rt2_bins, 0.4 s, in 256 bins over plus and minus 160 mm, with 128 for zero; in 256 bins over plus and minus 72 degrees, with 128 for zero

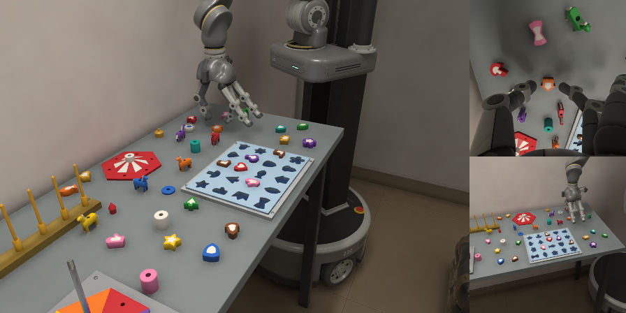R 472 116 851, 0 0 -100, -57 82 0, 42, tips 0 -34 176, 30 123 159, 0 32 179, -30 119 162. Base. Camera 910 1042 1278, -41 -77 -49, -88 48 -2

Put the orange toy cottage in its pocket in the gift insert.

0 129 129 112 128 128 130 208 128 134 128 128 128 128 128 121 128 128 128 128 128 128 128
